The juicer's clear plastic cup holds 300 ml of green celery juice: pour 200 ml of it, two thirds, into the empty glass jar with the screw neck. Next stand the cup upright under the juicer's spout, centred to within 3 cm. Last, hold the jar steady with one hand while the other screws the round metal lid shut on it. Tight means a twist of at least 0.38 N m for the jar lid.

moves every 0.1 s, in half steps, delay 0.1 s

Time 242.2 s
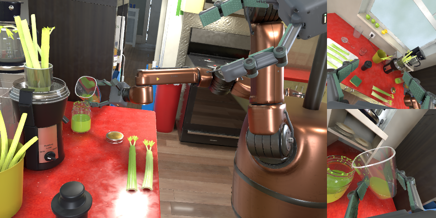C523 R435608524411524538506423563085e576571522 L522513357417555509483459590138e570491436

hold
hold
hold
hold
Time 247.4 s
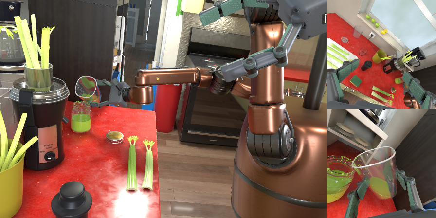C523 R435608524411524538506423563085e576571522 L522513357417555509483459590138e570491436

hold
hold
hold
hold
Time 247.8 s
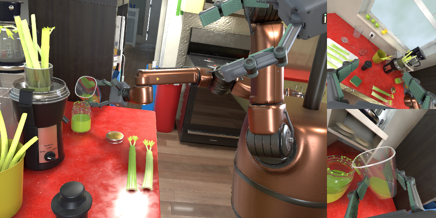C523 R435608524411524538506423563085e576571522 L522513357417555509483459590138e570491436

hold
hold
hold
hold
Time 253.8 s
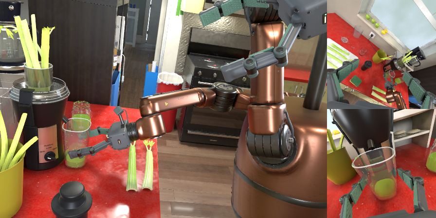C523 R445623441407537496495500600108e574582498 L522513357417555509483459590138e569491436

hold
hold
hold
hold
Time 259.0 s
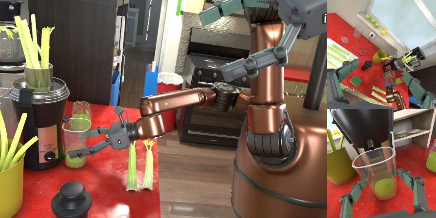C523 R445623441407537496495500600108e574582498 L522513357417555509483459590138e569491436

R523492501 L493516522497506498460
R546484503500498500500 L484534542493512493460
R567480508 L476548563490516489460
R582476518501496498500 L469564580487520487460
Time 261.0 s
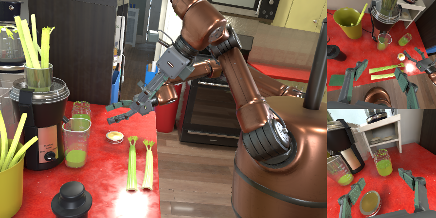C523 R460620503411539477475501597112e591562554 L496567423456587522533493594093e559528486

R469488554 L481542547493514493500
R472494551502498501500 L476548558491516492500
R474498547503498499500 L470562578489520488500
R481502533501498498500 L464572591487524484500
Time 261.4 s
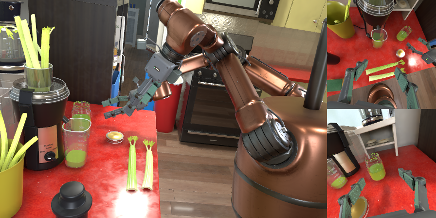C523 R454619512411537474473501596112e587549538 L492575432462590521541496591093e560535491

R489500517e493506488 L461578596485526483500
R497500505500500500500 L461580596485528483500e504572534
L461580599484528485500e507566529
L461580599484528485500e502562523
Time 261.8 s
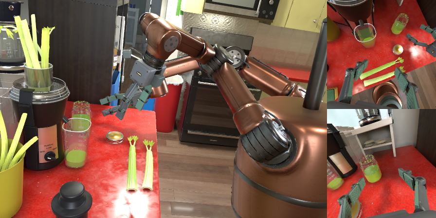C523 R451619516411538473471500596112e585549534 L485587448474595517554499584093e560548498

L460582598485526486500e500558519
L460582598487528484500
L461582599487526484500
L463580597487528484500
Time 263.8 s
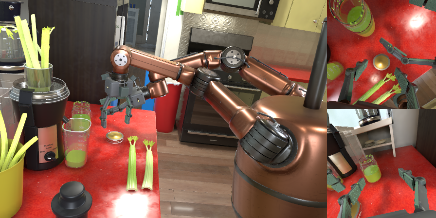C523 R451619516411538474472500596112e585550534 L470620488500600500581500559093e554571502

hold
hold
hold
hold
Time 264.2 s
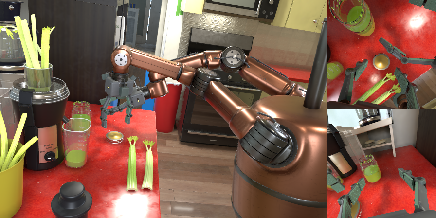C523 R451619516411538474472500596112e585550534 L470620488500600500581500559093e554571502

hold
hold
hold
hold
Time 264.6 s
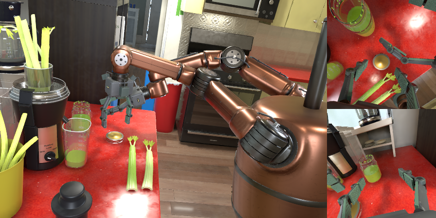C523 R451619516411538474472500596112e585550534 L470620488500600500581500559093e554571502

hold
hold
hold
hold
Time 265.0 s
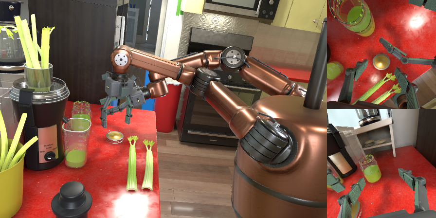C523 R451619516411538474472500596112e585550534 L470620488500600500581500559093e554571502

hold
hold
hold
hold
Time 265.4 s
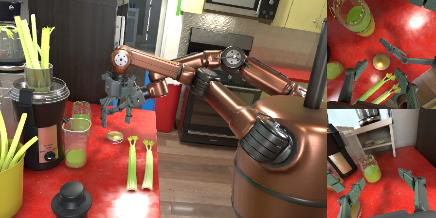C523 R451619516411538474472500596112e585550534 L470620488500600500581500559093e554571502

hold
hold
hold
hold
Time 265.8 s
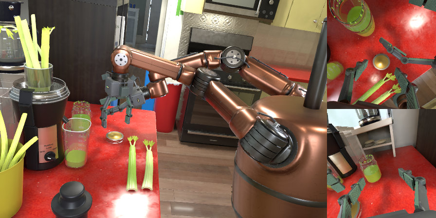C523 R451619516411538474472500596112e585550534 L470620488500600500581500559093e554571502

hold
hold
hold
hold
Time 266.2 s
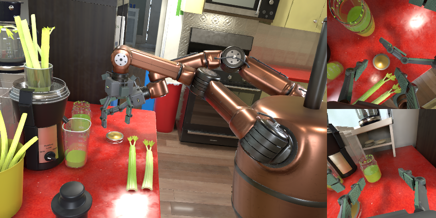C523 R451619516411538474472500596112e585550534 L470620488500600500581500559093e554571502

hold
hold
hold
hold
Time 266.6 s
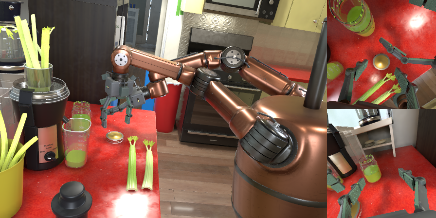C523 R451619516411538474472500596112e585550534 L470620488500600500581500559093e554571502

hold
hold
hold
hold
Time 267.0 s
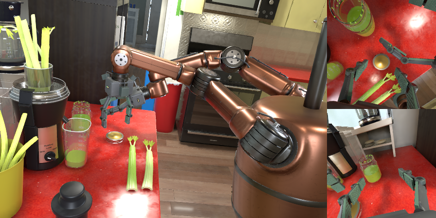C523 R451619516411538474472500596112e585550534 L470620488500600500581500559093e554571502

hold
hold
hold
hold
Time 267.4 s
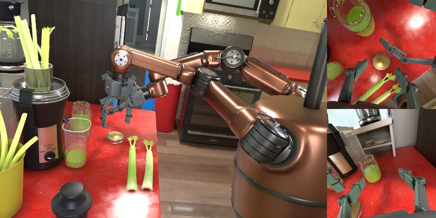C523 R451619516411538474472500596112e585550534 L470620488500600500581500559093e554571502

hold
hold
hold
hold
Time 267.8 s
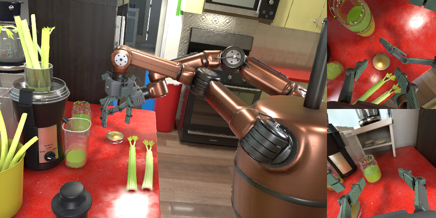C523 R451619516411538474472500596112e585550534 L470620488500600500581500559093e554571502

hold
hold
hold
hold
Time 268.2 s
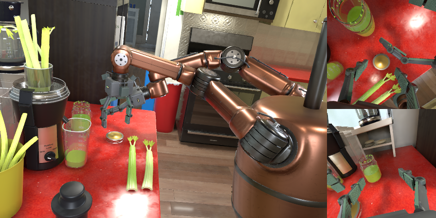C523 R451619516411538474472500596112e585550534 L470620488500600500581500559093e554571502

hold
hold
hold
hold
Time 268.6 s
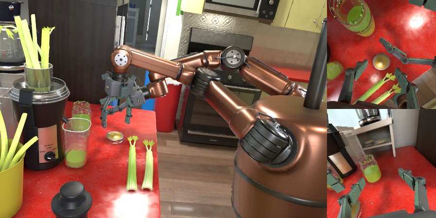C523 R451619516411538474472500596112e585550534 L470620488500600500581500559093e554571502

hold
hold
hold
hold
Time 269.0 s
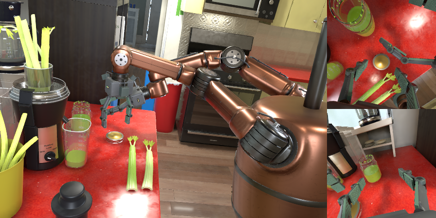C523 R451619516411538474472500596112e585550534 L470620488500600500581500559093e554571502

hold
hold
hold
hold
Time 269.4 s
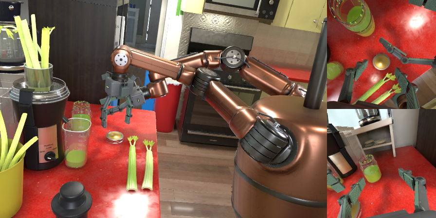C523 R451619516411538474472500596112e585550534 L470620488500600500581500559093e554571502

hold
hold
hold
hold
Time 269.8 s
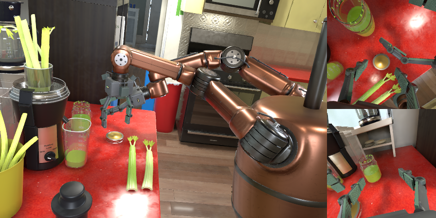C523 R451619516411538474472500596112e585550534 L470620488500600500581500559093e554571502

hold
hold
hold
hold
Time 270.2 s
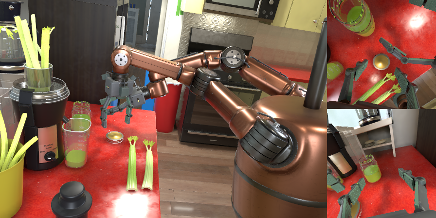C523 R451619516411538474472500596112e585550534 L470620488500600500581500559093e554571502

hold
hold
hold
hold
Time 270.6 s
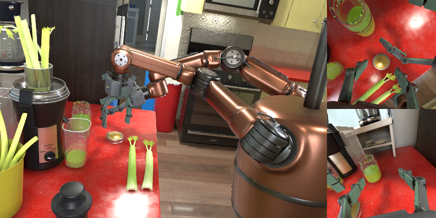C523 R451619516411538474472500596112e585550534 L470620488500600500581500559093e554571502

hold
hold
hold
hold
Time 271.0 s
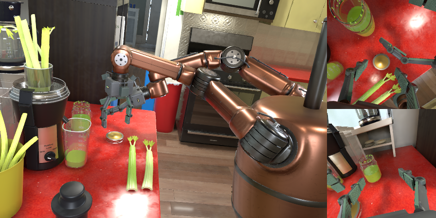C523 R451619516411538474472500596112e585550534 L470620488500600500581500559093e554571502

hold
hold
hold
hold
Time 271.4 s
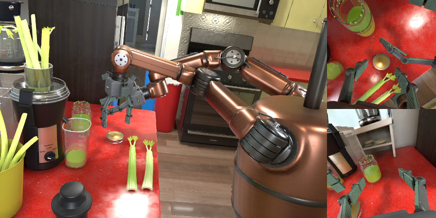C523 R451619516411538474472500596112e585550534 L470620488500600500581500559093e554571502

hold
hold
hold
hold
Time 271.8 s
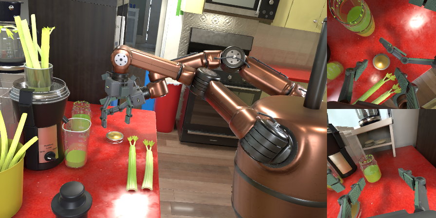C523 R451619516411538474472500596112e585550534 L470620488500600500581500559093e554571502

hold
L501508498500502500500
L501518498e497502501
L501536498e501512503
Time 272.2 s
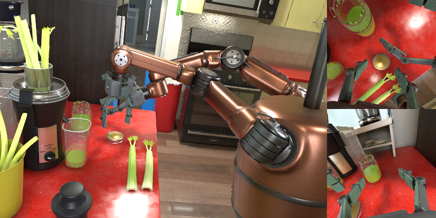C523 R451619516411538474472500596112e585550534 L470620488500600500581500558093e554571502

L500550500501500498494e502522504
L501560498e504530505
L501560498e502528504
L501548498
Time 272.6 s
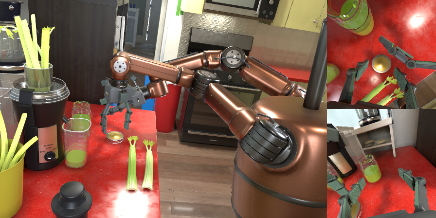C523 R451619516411538474472500596112e585550534 L470628487500600500581500558087e554574502

L500532500
L500516500
L500506500
hold
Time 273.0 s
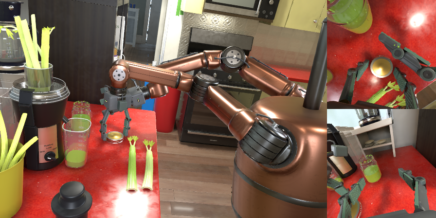C523 R451619516411538474472500596112e585550534 L470634487501600500581499558087e555577503

L501500498500500500477
hold
hold
hold
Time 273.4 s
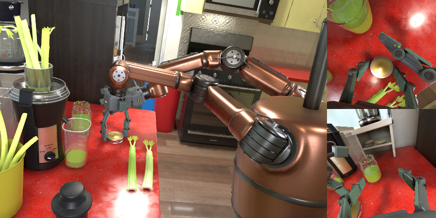C523 R451619516411538474472500596112e585550534 L470635487501600500581499558081e554577503

hold
hold
hold
hold
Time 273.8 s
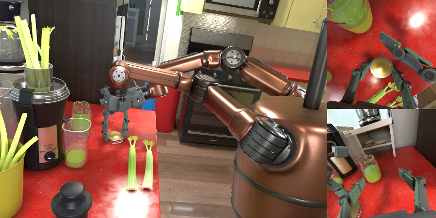C523 R451619516411538474472500596112e585550534 L470635487501600500581499558072e554577503

hold
hold
hold
hold
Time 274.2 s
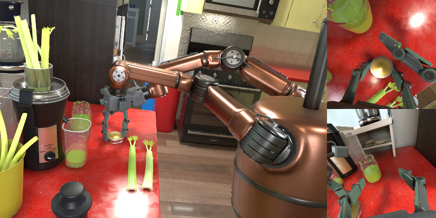C523 R451619516411538474472500596112e585550534 L470635487501600500581499558072e554577503

hold
hold
hold
hold
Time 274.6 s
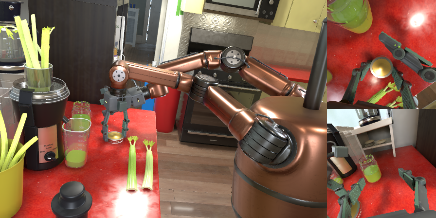C523 R451619516411538474472500596112e585550534 L470635487501600500581499558072e554577503

hold
hold
hold
hold
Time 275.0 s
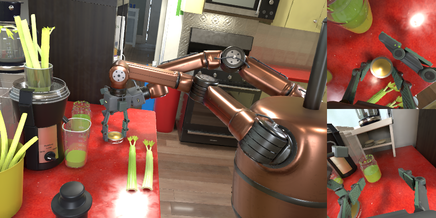C523 R451619516411538474472500596112e585550534 L470635487501600500581499558072e554577503

hold
hold
hold
hold
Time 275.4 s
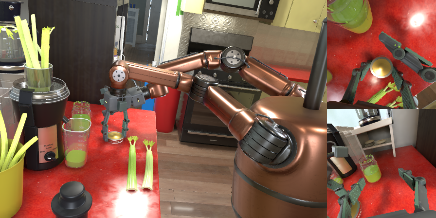C523 R451619516411538474472500596112e585550534 L470635487501600500581499558072e554577503

hold
hold
hold
hold
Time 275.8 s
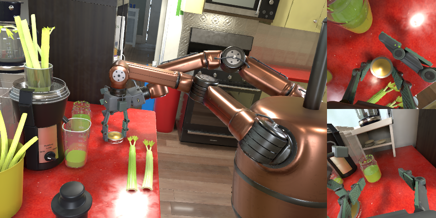C523 R451619516411538474472500596112e585550534 L470635487501600500581499558072e554577503

hold
hold
hold
hold
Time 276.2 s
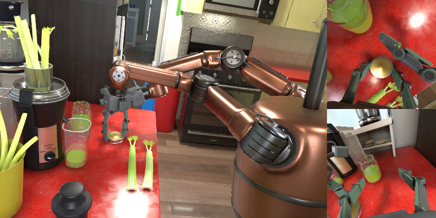C523 R451619516411538474472500596112e585550534 L470635487501600500581499558072e554577503

hold
hold
hold
hold
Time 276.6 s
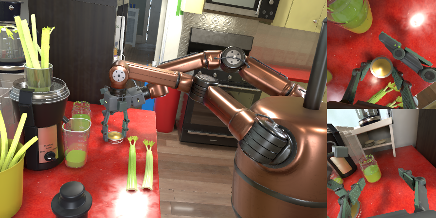C523 R451619516411538474472500596112e585550534 L470635487501600500581499558072e554577503

hold
hold
hold
hold
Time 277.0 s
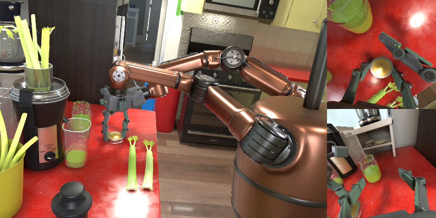C523 R451619516411538474472500596112e585550534 L470635487501600500581499558072e554577503

hold
hold
hold
hold
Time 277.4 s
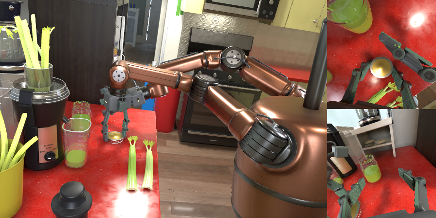C523 R451619516411538474472500596112e585550534 L470635487501600500581499558072e554577503

hold
hold
hold
hold
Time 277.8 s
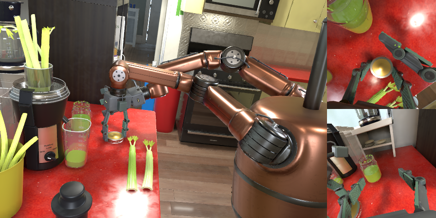C523 R451619516411538474472500596112e585550534 L470635487501600500581499558072e554577503

hold
hold
hold
hold
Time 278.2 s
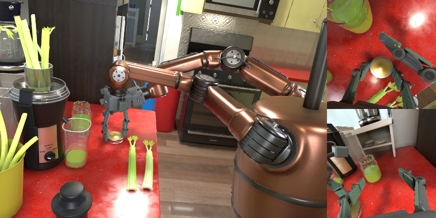C523 R451619516411538474472500596112e585550534 L470635487501600500581499558072e554577503

hold
hold
hold
L502492501
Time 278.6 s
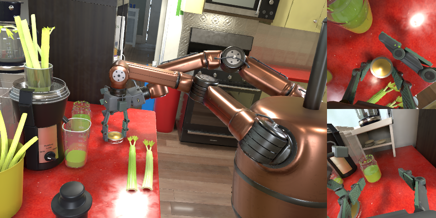C523 R451619516411538474472500596112e585550534 L470635487501600500581499558072e554577503

L500480500499502502500
L499456497
L496432495
L490406493
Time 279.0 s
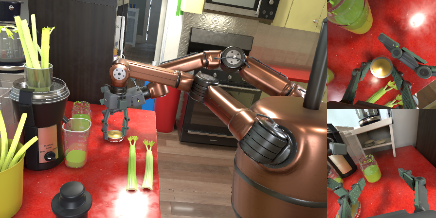C523 R451619516411538474472500596112e585550534 L470632487500600500582500557072e555576503

L481392492500502500500e474440481
R501500498 L464386496e459432471
R502500494 L448392502500504500500
R503502481 L427408510500504500500
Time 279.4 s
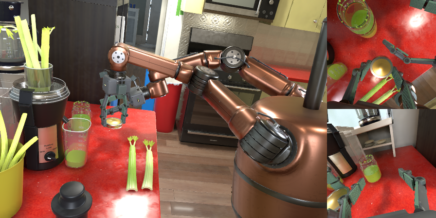C523 R451619516411538474472500596112e585550534 L467615486500600500582500557072e551567500

R501506465 L411428516500504500500
R496510447 L404450523502504501500
R485514435 L404470526
R464518434 L421486525
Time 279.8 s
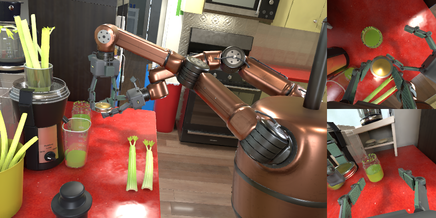C523 R451620510411538474472500596112e584551533 L451601489501600498584500555072e532558487

R446520441500500500488 L440496518503502502500
R432518453e458560396 L463500512
R430514464502500501500e462578401 L481500507
R437510476e469586420 L494500506e495496497
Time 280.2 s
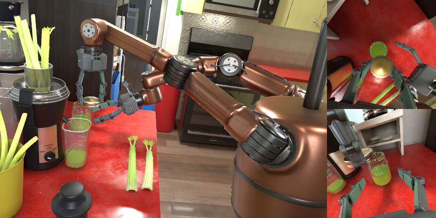C523 R444623502411538473471500596107e579556521 L442600492500600499584500554072e525558481

R447510482e477584440
R463502488e486564460
R478502490
hold
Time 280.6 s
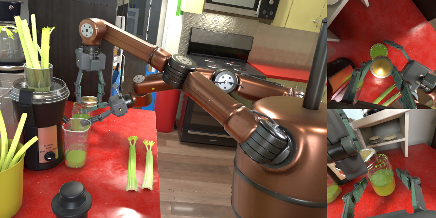C523 R434625498412538473471500596100e574572508 L441600493500600500584500554072e524557480

R494502501
hold
R501498503500500500469
L501498498
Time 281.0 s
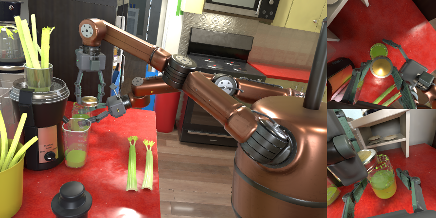C523 R433625498411538474471500596100e574573507 L441600493500600500584500554072e524557480

hold
hold
hold
hold
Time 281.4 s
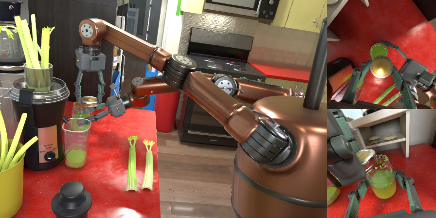C523 R433625498411538473471500596078e574573507 L441600493500600500584500554072e524557480

hold
hold
hold
hold
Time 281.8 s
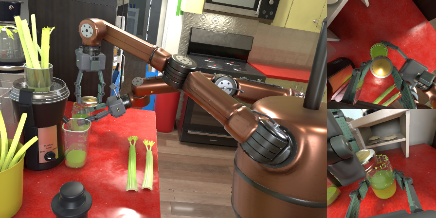C523 R433625498411538473471500596078e574573507 L441600493500600500584500554072e524557480

hold
hold
hold
hold
